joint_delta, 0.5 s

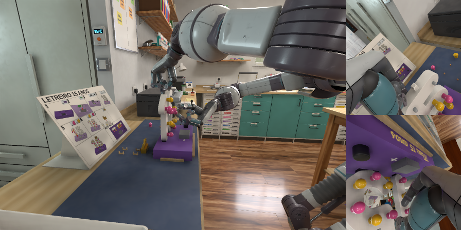R joints 95 51 -80 128 0 -35 -66, 738 -11 167, 91 28 31, 2 72 -69, 14, tips 21 34 153, 23 82 154, 9 55 92. L joints 130 31 -85 94 74 -70 42, 821 -24 249, 1 0 -100, -91 42 -1, 0, tips 30 -55 100, 26 -60 154, 8 -55 93. Torso joints 388. Base. Camera 683 716 354, 12 -96 -27, -99 -13 0

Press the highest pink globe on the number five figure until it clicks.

R475425609511665328753499t500500500i500499500m500500501 L502500501500501499500500t500500499i500501500m500500500 T498
